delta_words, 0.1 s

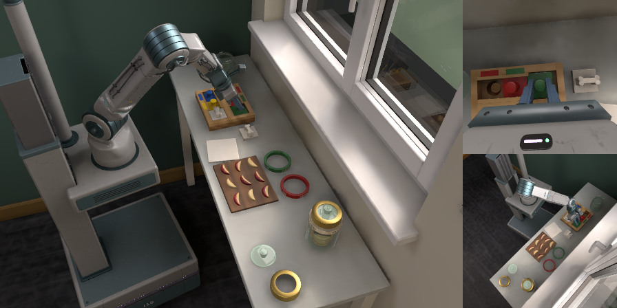R 23 1023 1272, 45 88 14, 30 0 -95, 23. Base. Camera 1079, 0 71 70, 100 1 0

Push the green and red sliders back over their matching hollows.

R left 1 away 3 close 5
